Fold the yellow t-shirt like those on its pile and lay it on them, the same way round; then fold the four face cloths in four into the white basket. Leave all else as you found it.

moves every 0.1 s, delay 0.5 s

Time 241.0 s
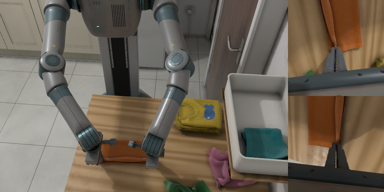C547 R453789424502597524492525403004e408697478 L512789423502595532508468594003e538695477

hold
hold
hold
hold
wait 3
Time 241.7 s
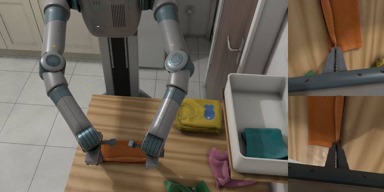C547 R452789424502597524492525403004e408698478 L512789423502595532508468594003e538695477

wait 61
R499499503500500500510 L500499502500500499510
R499499502500500500506 L500499502500500499507
hold
L500498502500500500500
R500498502500500500511 L500498501500500500510
R499498502
R499498500 L499498500499500500503
R499497497498500500500 L499497498498500500500
R499496495497500500504 L499495495496500501500
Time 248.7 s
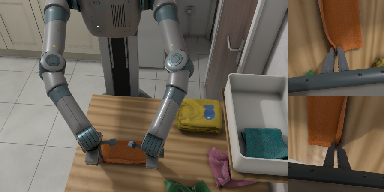C547 R452789424502597525492525403009e408698478 L512790423503595532508468594010e538695477

R499493493 L499493492494500501500
R497490492496500500503 L498490491493500501505e504491499
R497484492495500500500e497487498 L497485492492500500500e508483500
R496479493492500501503 L498479492491500500503
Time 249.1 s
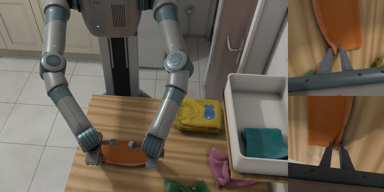C547 R452789424502597525492525403020e409698478 L512789423502595532508468594022e537695477

R495474495491500501500 L497474495490500501500
R495474498491500501500 L496473497489498501500
R494476500493500500500 L496476501490492502500
R494481503 L495480503490486502504
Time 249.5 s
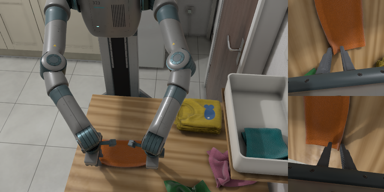C547 R452788421502598522492522403027e409697478 L512788420502596527508473596027e540693477

R492485504497500500500 L494483505491481502500
R490487506498500500503 L492485507491479502503e520480507
R488488508497500500500 L490486509491478502500e517481506
R485488509497500500504 L488487512491479502500e514479506
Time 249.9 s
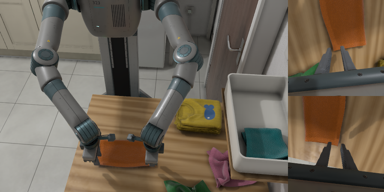C547 R451781419501599513492513401030e402688476 L511781418501599517508483598030e547684478

R483489509497500500500 L487488513491479502500
R482491510498500500500 L486489514492479503504
R482491510498500500500e480489503 L486490514492479503500
R482492511498500500500 L485491515492479503500
